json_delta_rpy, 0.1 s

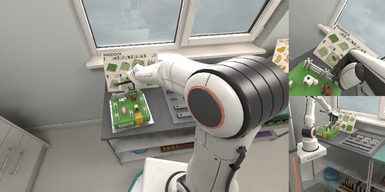R 579 333 137, 8 5 -100, 93 36 9, 5, tips 21 51 177, 34 77 178, 9 78 178, -15 61 79, -31 59 72. Base. Camera 18 169 744, 64 9 -76, 14 -99 0

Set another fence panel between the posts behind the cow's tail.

{"arm": {"position": {"x": 1.8, "y": -5.6, "z": 18.7}, "grip": 0.10}}
